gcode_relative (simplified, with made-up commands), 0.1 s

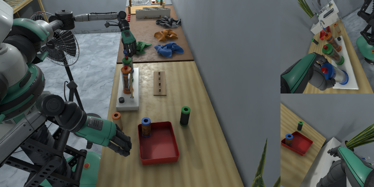R 420 -252 304, 0 0 -100, 100 0 0, 96, tips 15 -12 123, 21 106 124, 4 106 125, -13 107 122, -28 104 102. L 433 513 183, 0 0 -100, -37 93 0, 51, tips 19 -14 124, 21 -79 126, 4 -79 126, -13 -72 122, -27 -87 110. Base. Camera 539 -586 806, -3 75 -66, 100 0 -4

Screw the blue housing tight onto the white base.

T2 G91 G1 X-0.1 Y0.0 Z0.5 A0.2 B0.1 C-4.4 S35.0
T2 M100 (thumb) 0.3 -6.7 -2.0
T2 M100 (index) -0.8 4.0 -1.4
T2 M100 (middle) 0.5 1.0 -0.4
